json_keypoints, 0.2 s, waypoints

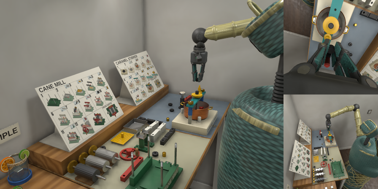R 630 -261 253, 0 0 -100, 89 46 0, 17. Base. Camera -284 712 632, 79 -51 -34, -55 -83 -3
{"arm": {"points": [629.5, -261.5, 372.8, 613.0, -270.0, 252.8, 646.0, -252.9, 252.8]}, "base": [0.0, 0.0, 0.000]}

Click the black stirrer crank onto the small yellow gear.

{"arm": {"points": [612.1, -258.3, 364.0, 602.0, -262.7, 244.0, 619.8, -253.5, 243.9]}}
